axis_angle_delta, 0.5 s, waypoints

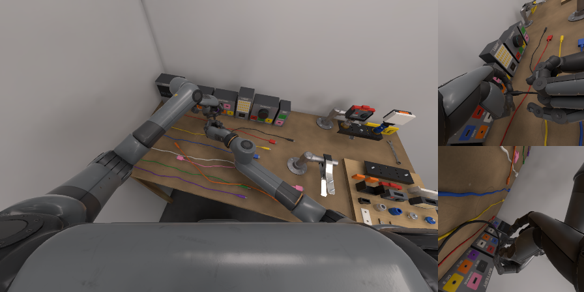R 568 21 923, 98 7 -17, -7 100 2, 14, tips 24 24 124, 26 75 125, 6 35 77, -12 33 68. L 626 29 903, -1 -5 -100, -52 85 -4, 0, tips 17 -43 107, 25 -62 109, 6 -45 64, -14 -43 56. Base. Head 0 58. Camera 119 0 1440, 53 0 -85, 0 -100 0

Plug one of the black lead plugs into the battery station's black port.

right position: 2.3 -0.1 -0.7; rotation: -0.02 -0.01 1.00 4.6; gripper: 1.3; thumb: 0.0 0.0 0.0; index: 0.0 0.0 0.0; middle: 0.0 0.0 0.0; ring: 0.0 0.0 0.0
left position: 0.0 0.0 0.0; gripper: 0.0; thumb: 0.3 -0.9 -0.5; index: -0.1 1.0 -0.5; middle: 0.0 0.0 0.0; ring: 0.0 0.0 0.0
